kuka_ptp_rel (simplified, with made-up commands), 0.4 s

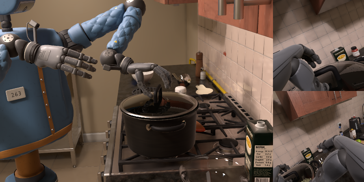R joints 68 19 -52 137 28 -90 116, 418 48 373, 23 83 -51, 97 -19 12, 96, tips 17 -13 122, 29 106 124, 6 107 125, -18 107 121. L joints -47 133 35 138 25 -86 140, 503 292 242, 56 7 -83, -70 -50 -51, 53, tips 18 -13 123, 27 -83 125, 6 -83 124, -16 -83 121. Torso joints 451. Camera 1196 -502 570, -68 67 -30, 72 70 -6

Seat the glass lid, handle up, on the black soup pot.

L: PTP_REL {A1 0.25, A2 -0.04, A3 0.09, A4 0.20, A5 0.26, A6 -0.08, A7 -0.11}
L: GRIP(68.1)
L: SET_thumb({thumb_x -0.2, thumb_y 2.6, thumb_z -0.6})
